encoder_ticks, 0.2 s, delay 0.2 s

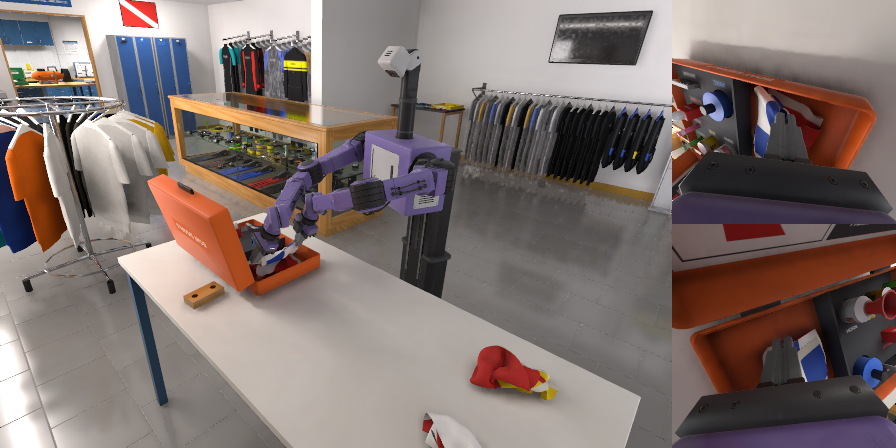R joints 73 -2 91 53 -102 -104 -103, 630 -19 92, 36 -33 -87, 18 -89 42, 2. L joints 91 15 67 102 -96 -51 127, 441 -91 94, 19 -40 -90, -26 86 -44, 2. Torso joints 826. Base. Camera 849 1185 776, -37 -83 -41, -92 40 2
2875,2024,3081,2648,892,867,875,2,3079,2224,2805,3209,957,1470,3492,2,826,0,0,2048

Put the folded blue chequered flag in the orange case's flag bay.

2853,1983,3078,2615,868,898,882,2,3065,2271,2788,3249,927,1473,3493,4,825,0,0,2048
